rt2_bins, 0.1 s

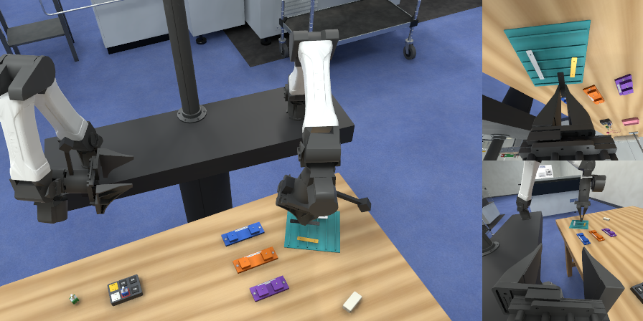R 246 -200 168, 16 97 -19, 97 -19 -17, 75. L 429 174 53, -17 -31 -94, 91 -42 -2, 9. Camera 1018 -113 916, -68 16 -71, 28 96 -5

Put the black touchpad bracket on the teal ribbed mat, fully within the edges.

0 128 128 128 128 128 128 0 126 133 124 128 129 126 238
